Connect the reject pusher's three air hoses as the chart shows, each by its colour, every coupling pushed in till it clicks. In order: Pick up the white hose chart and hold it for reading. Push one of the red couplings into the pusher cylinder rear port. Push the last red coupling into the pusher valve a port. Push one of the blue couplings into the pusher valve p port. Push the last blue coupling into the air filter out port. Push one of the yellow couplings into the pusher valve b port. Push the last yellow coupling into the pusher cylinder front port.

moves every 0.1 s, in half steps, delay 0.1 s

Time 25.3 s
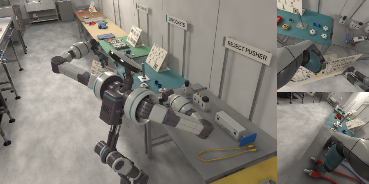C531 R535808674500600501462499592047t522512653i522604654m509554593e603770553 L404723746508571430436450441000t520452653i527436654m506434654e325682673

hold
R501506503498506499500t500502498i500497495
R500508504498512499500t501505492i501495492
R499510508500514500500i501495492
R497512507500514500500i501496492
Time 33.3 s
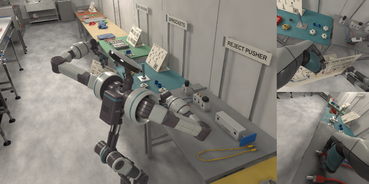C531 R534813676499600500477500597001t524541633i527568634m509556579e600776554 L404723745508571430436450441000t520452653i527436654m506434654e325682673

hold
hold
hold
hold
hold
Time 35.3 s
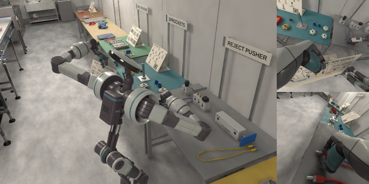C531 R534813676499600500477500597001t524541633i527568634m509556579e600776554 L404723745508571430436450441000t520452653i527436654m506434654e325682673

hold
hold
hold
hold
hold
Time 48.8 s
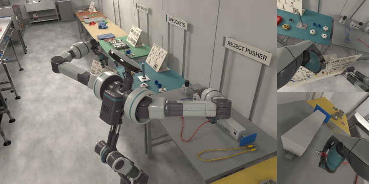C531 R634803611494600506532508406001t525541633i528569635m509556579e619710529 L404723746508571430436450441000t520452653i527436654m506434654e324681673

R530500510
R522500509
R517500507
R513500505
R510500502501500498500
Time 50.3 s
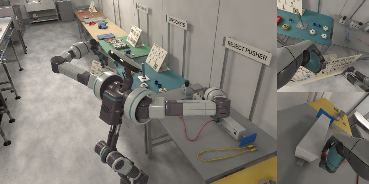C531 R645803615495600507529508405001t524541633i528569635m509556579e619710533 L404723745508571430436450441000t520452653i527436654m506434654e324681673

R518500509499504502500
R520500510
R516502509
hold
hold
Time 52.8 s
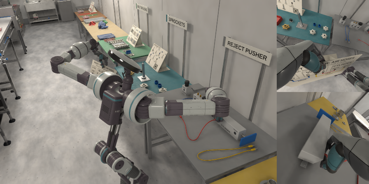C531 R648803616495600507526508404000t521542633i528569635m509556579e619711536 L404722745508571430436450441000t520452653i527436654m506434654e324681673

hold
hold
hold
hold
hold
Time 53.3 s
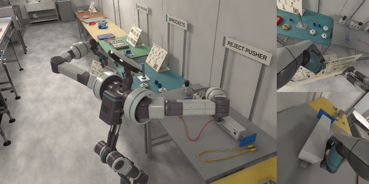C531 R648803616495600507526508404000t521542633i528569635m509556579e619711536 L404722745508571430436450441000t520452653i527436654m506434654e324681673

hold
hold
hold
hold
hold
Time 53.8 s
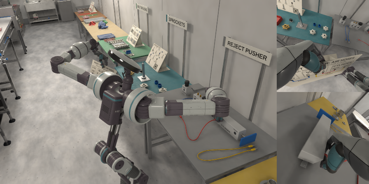C531 R648803616495600507526508404000t521542633i528569635m509556579e619711536 L404722745508571430436450441000t520452653i527436654m506434654e324681673

Lt507467485m500511495
hold
hold
Lm501510496
hold
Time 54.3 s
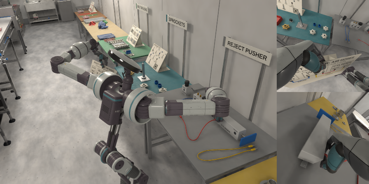C531 R648803616495600507526508404000t521542633i528569635m509556579e619711536 L404723745508571430436450441000t520452653i527435654m505434654e324681673

hold
hold
hold
hold
hold
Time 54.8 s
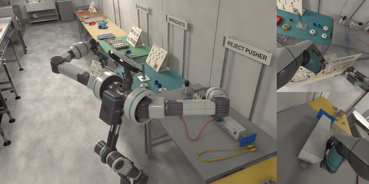C531 R648803616495600507526508404000t521542633i528569635m509556579e619711536 L404722745508571430436450441000t520452653i527435654m505434655e324681673

hold
hold
hold
hold
hold
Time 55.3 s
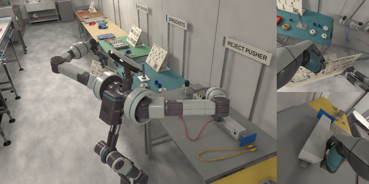C531 R648803616495600507526508404000t521542633i528569635m509556579e619711536 L404722745508571430436450441000t520452653i527435654m505434655e324681673

hold
hold
hold
hold
hold
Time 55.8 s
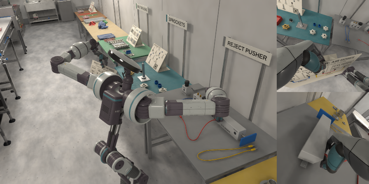C531 R648803616495600507526508404000t521542633i528569635m509556579e619711536 L404722745508571430436450441000t520452653i527435654m505434655e324681673

hold
hold
hold
hold
hold
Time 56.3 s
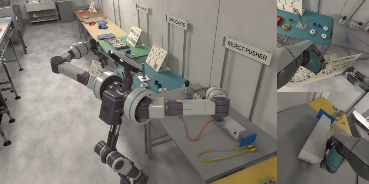C531 R648803616495600507526508404000t521542633i528569635m509556579e619711536 L404722745508571430436450441000t520452653i527435654m505434655e324681673

hold
hold
hold
hold
hold
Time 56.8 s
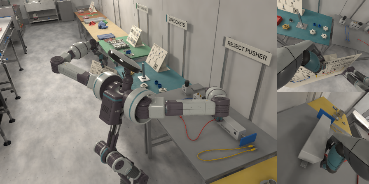C531 R648803616495600507526508404000t521542633i528569635m509556579e619711536 L404722745508571430436450441000t520452653i527435654m505434655e324681673

hold
hold
hold
hold
hold
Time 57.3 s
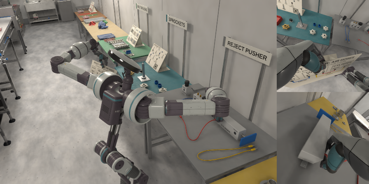C531 R648803616495600507526508404000t521542633i528569635m509556579e619711536 L404722745508571430436450441000t520452653i527435654m505434655e324681673

hold
hold
hold
hold
hold
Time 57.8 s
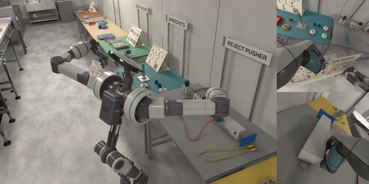C531 R648803616495600507526508404000t521542633i528569635m509556579e619711536 L404722745508571430436450441000t520452653i527435654m505434655e324681673

hold
hold
Lt506467484m502510494
hold
hold
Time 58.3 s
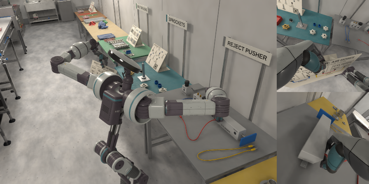C531 R648803616495600507526508404000t521542633i528569635m509556579e619711536 L404722745508571430436450441000t520452653i527435654m505434655e324681673

hold
Lt506468485m501512494
hold
hold
hold
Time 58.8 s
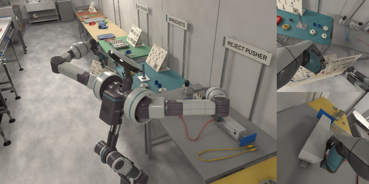C531 R648803616495600507526508404000t521542633i528569635m509556579e619711536 L404722745508571430436450441000t520452652i527435654m506434654e324681673

hold
hold
hold
hold
hold
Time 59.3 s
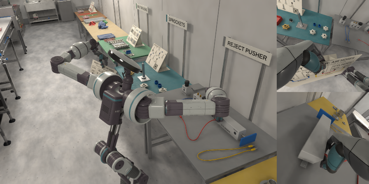C531 R648803616495600507526508404000t521542633i528569635m509556579e619711536 L404722745508571430436450441000t520452652i527435654m506434654e324681673

hold
hold
hold
hold
hold
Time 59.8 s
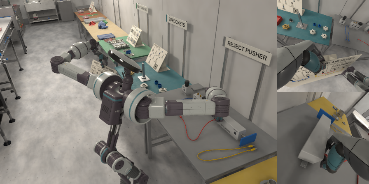C531 R648803616495600507526508404000t521542633i528569635m509556579e619711536 L404723745508571430436450441000t520452652i527435654m506434654e324681673

hold
hold
hold
hold
hold
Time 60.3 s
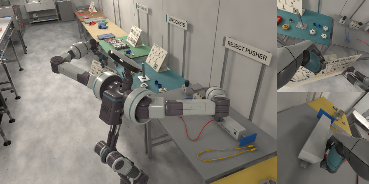C531 R648803616495600507526508404000t521542633i528569635m509556579e619711536 L404722745508571430436450441000t520452652i527435654m506434654e324681673

hold
R508502506t504514493i502486492
R505502504t502505498i501495498
Rt500499500i501500500
R503502503
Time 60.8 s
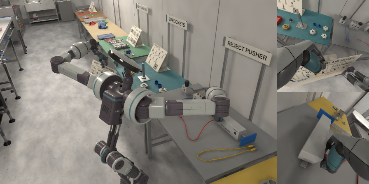C531 R648803616495600507526508404001t521542633i527569635m509556579e619711536 L404723745508571430436450441000t520452652i527435654m506434654e324681673

Rt500499500i500500499
R499500502t501499500
R497490501t500497500i499502499
R493478501500498500500t502493500i499508499m500499504
R480458502500490500500t502490502i498513499m500500507
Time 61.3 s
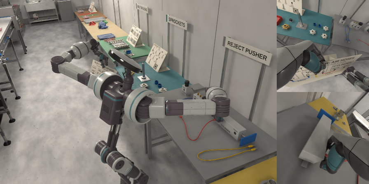C531 R648803617495600507526508404004t521539633i527573635m509556579e620711536 L404723746508571430436450441000t520452652i527435654m506434654e324681673

R461444505500480500500t502492500i498512500m500500507
R436446513499464497500t502497500i499506501m500500507
R415462517497452497500t501501499m500499506
R407482522496444498500i500499500m500499506
R409494525496442498500e500484504
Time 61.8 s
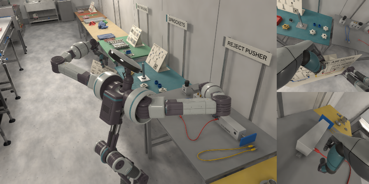C531 R636791619495600505548507412019t524531633i525585635m509555589e619705532 L404723745508571430436450441000t520452652i527435654m506434654e324681673

R417504528497440497500e501486513
R420508532499440497500e501490513
R421512534499440497500e501496518
R422514537499438497500e501496518
R421514534499438497500e501500518
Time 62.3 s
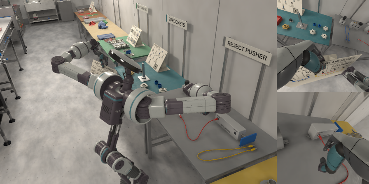C531 R615792626497600501585503448017t524532633i525585635m509554593e619702535 L404722746508571430436450441000t520452652i527435654m506434654e325682673

R419510534501440498500e501496518
R412508529502442501500e501494520
R411504526503444499500
R413504522503450499500
R421512519503458499500
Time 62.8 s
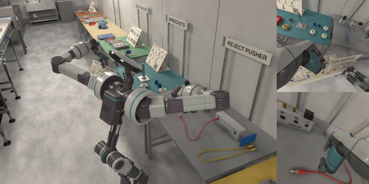C531 R594794634499600499600500498017t524532633i525585635m509554593e619701541 L404723746508571430436450442000t520452652i527435654m506434654e325682673

R443520511502470501500
R467524506501482503500
R488516504
R497506501502498501500
hold
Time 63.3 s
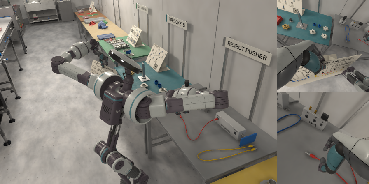C531 R581798637500600500598500521017t524532633i525585635m509554593e620704546 L404723746508571430436450441000t520452652i527435654m506434654e325682673

hold
hold
hold
hold
hold
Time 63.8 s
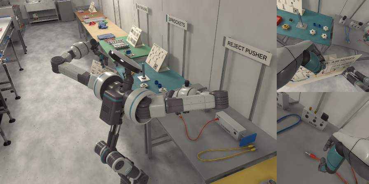C531 R581798637500600500598500522017t524532633i525585635m509554593e620704545 L404723746508571430436450441000t520452652i527435654m506434654e325682673

hold
hold
hold
hold
hold
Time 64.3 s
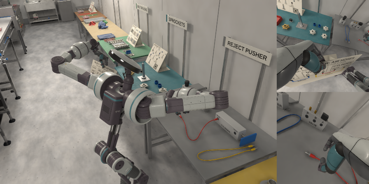C531 R581798637500600500598500521017t524532633i525585635m509554593e620704545 L404723746508571430436450441000t520452652i527435654m506434654e325682673

hold
R496506509
R493512521
R492524529500498500500
R492534529
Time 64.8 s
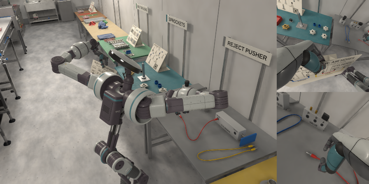C531 R580799638500600500598500521017t524532633i525585635m509554593e620705548 L404722745508571430436450441000t520452652i527435654m506434654e325682673

R495548524500498500500
R496554516e498524532
R500546506e496524520
R499532502e498516510
R498522499 Lm501511495
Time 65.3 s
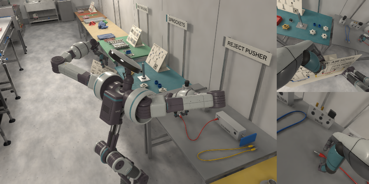C531 R579810644500600500597500523017t524532633i525585635m509554593e619710556 L404723746508571430436450441000t520452652i527435654m506434654e325682673

R498514499
hold
hold
R501502498
hold
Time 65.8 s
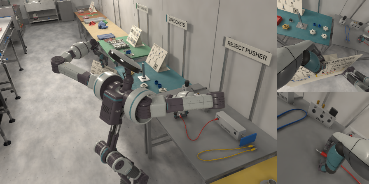C531 R579813644500600500597500523017t524532633i525584635m509554593e619712557 L404723746508571430436450441000t520452652i527435654m506434654e325682673

hold
R500502500i500501501
Rt500502501i500497501
R500500500t500504501i500496501
hold
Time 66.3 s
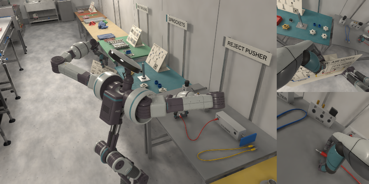C531 R579813644500600500597500523016t524532633i526584635m509554593e619712557 L404723746508571430436450441000t520452652i527435654m506434654e325682673

Rt500504499i500495500
Ri501495500
hold
Rt500502500i500496500
Ri500496500
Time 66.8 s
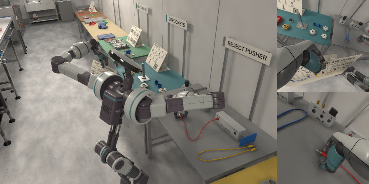C531 R579813644500600500597500523008t524537633i527576635m509554593e619712557 L404723746508571430436450441000t520452652i527435654m506434654e325682673

Rt500502500i500496500
Rt500504500i500496500
Rt500504500i500496500
Rt501502499i501498499
Rt502509495i502491495m500500497
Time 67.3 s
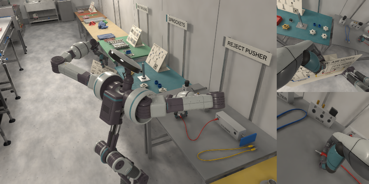C531 R579813644500600500597500523002t524540633i527572635m509554593e619712557 L404723746508571430436450441000t520452652i527435654m506434654e325682673

Rt502516492i503485491m500499496
Rt502518491i503484490
R500502500t502519492i503483491m500500496
Rt503518492m500500496
Rm500500496
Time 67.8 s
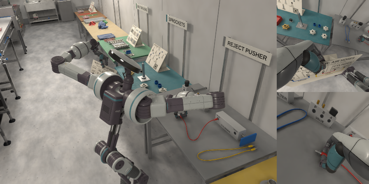C531 R579814644500600500597500523000t524542632i528570634m509554589e619712557 L404723746508571430436450441000t520452652i527435654m506434654e325682673

Ri501482490m500500496
R500504500
Rm500500496
hold
Ri503483490m500501497
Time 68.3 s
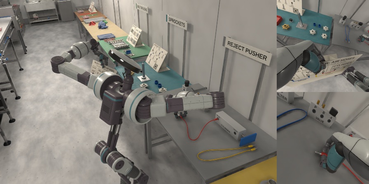C531 R579814644500600500597500523000t522543632i528570635m509554582e619712557 L404723746508571430436450441000t520452652i527435654m506434654e324682673

hold
hold
hold
hold
hold
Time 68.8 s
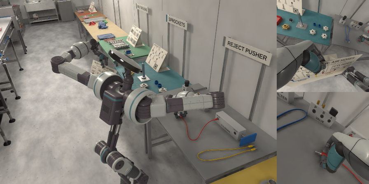C531 R579814644500600501597500523000t522543632i527570635m509555579e619712557 L404723746508571430436450441000t520452652i527435654m506434654e325682673

hold
hold
hold
hold
hold
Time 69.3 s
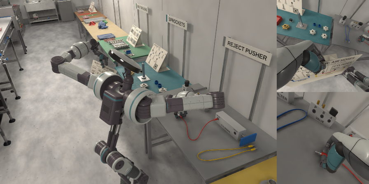C531 R579814644500600501597500523000t522543632i527570635m509555579e619712557 L404723746508571430436450441000t520452652i527435654m506434654e325682673

hold
Rt506518492m500501499
hold
hold
hold
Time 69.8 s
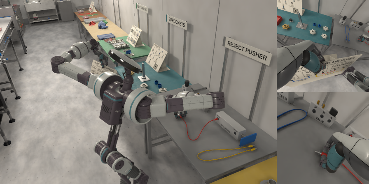C531 R579814644500600501597500523000t523543632i527570635m509556579e619712557 L404723746508571430436450441000t520452652i527435654m506434654e325682673

hold
hold
hold
R501498498
R501490498
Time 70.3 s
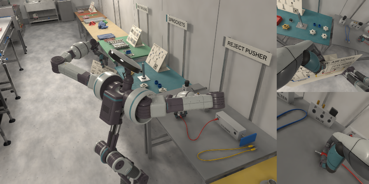C531 R579814644500600501597500523000t524543632i527570635m509556578e619712557 L404723746508571430436450441000t520452652i527435654m506434654e325682673

R502476501
R506462502500502500500
R510450506497514501500
R515444511497530503500
R522448515496550505500
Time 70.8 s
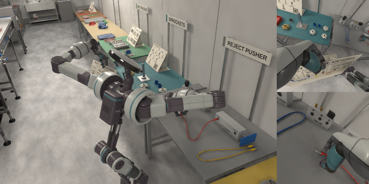C531 R580807644500600500598500519000t524543632i527570635m509556578e619709556 L404722745508571430436450441000t520452652i527435654m506434654e325682673

R530458517496566505500e496490542
R535470519496574505500e490482554
R538480518497574503500e490468554
R539490521498574504500e484456558
R537504520498574504500e487480551
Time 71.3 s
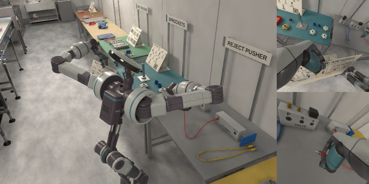C531 R587797648495600500594504467000t524543632i527570635m509556578e617704565 L404722746508571430436450441000t520452652i527435654m506434654e324681673

R537510526500574504500e488488549
R535522525500574504500e490498546
R536518528501566503500e490504539
R537510526501556503500
R530512517501540503500
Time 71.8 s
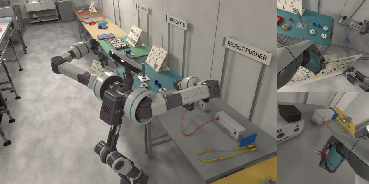C531 R596800654493600505556508418000t524543632i527570635m509556578e615701576 L404722746508571430436450441000t520452652i527435654m506434654e325682673

R526506511502526501500
R515502506500512500500
R506500502500504500500
R500500500
hold
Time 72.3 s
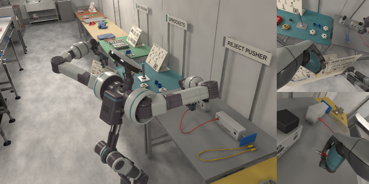C531 R601801657493600506537509408000t524543632i527570635m509556578e614704578 L404722745508571430436450441000t520452652i527435654m506434654e325682673

hold
hold
hold
hold
hold
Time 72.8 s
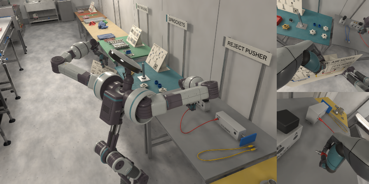C531 R601801657493600507538509408000t524543632i527570635m509556578e614704578 L404723746508571430436450441000t520452652i527435654m506434654e325682673

hold
hold
hold
hold
hold
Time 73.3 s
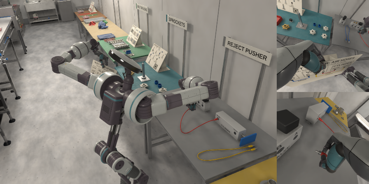C531 R601801657493600507538509408000t524543632i527570635m509556578e614704578 L404723746508571430436450441000t520452652i527435654m506434654e325682673

hold
Rt504517492i504482489
hold
hold
hold
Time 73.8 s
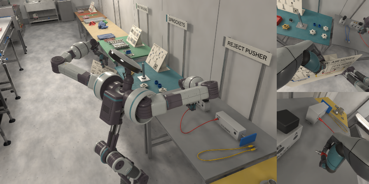C531 R601801657493600507538509408000t524543632i527570635m509556578e614704578 L404723746508571430436450441000t520452652i527435654m506434654e325682673

hold
hold
hold
hold
hold
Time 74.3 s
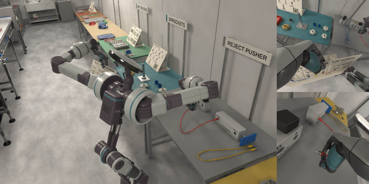C531 R601801657493600507538509408000t524543632i527570635m509556578e614704578 L404723746508571430436450441000t520452652i527435654m506434654e325682673

hold
hold
hold
hold
hold
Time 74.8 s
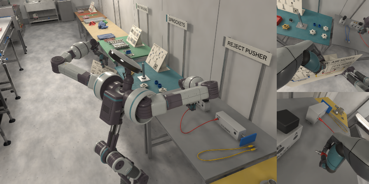C531 R601801657493600507538509408000t524543632i527570635m509556578e614704578 L404723746508571430436450441000t520452652i527435654m506434654e325682673

hold
hold
hold
hold
hold
